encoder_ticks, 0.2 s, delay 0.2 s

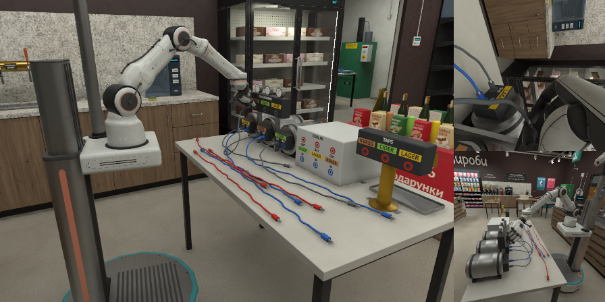R joints -26 44 79 -89 -30 26, 784 446 1026, 73 15 -67, -20 98 0, 1, tips 24 52 154, 25 84 157, 9 64 88, -14 62 79, -32 60 72. Torso joints 591. Base. Camera 108 -1267 1362, 27 91 -32, 96 -29 -1
1755,2547,2947,1032,1704,2347,1,24,52,154,25,84,157,9,64,88,-14,62,79,-32,60,72,591,0,0,2048

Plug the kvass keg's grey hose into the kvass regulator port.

1755,2548,2942,1028,1705,2353,0,29,81,137,31,56,139,9,64,88,-14,62,78,-31,60,71,591,0,0,2048
